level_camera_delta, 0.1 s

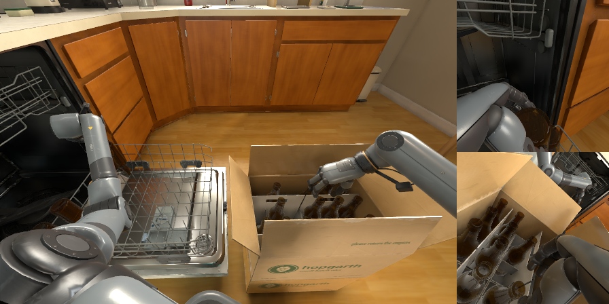R 313 477 333, 0 100 5, -100 -1 10, 40, tips 17 18 123, 26 75 125, 6 75 124, -13 40 66. L -585 458 612, 14 80 58, 98 -3 -19, 48, tips 16 -12 123, 26 -74 125, 6 -79 125, -14 -43 56. Base. Head 24 42. Camera 995, 0 67 74, 100 0 0

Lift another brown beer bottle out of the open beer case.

R500511499t500500500i500500500m500500500r500500500 L500503500498500500485t503466492i498518495m500518495r500500500 E499501
